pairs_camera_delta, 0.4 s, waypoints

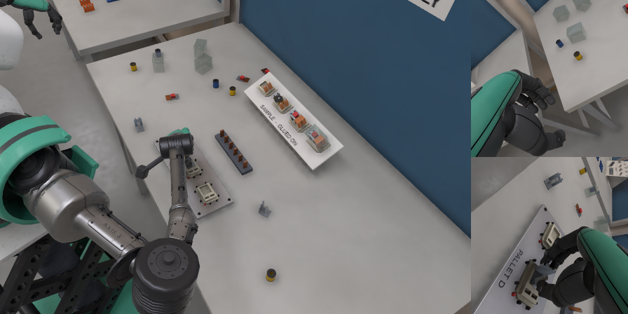R -140 6 1022, 29 46 84, -52 -66 54, 19, tips 15 30 124, 24 63 125, 6 63 126, -10 40 66, -21 39 60. L -604 -401 1166, -2 63 78, -83 43 -37, 39, tips 15 -20 124, 21 -74 125, 4 -74 125, -12 -75 122, -28 -77 109. Base. Camera 846, 2 -63 -77

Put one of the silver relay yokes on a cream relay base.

R: position x=+0 y=+0 z=+0 grip=-15 thumb thumb_x=+1 thumb_y=+6 thumb_z=-1 index index_x=+0 index_y=-3 index_z=+0 middle middle_x=+0 middle_y=-2 middle_z=-1 ring ring_x=+0 ring_y=+0 ring_z=-3 little little_x=+0 little_y=+0 little_z=-4 | L: position x=+0 y=+0 z=+0 grip=+1 thumb thumb_x=+0 thumb_y=+0 thumb_z=+0 index index_x=+0 index_y=+0 index_z=+0 middle middle_x=+0 middle_y=-1 middle_z=+0 ring ring_x=+0 ring_y=+0 ring_z=+0 little little_x=+0 little_y=+0 little_z=+0 | base forward=+0 left=+0 turn_left=+0.0
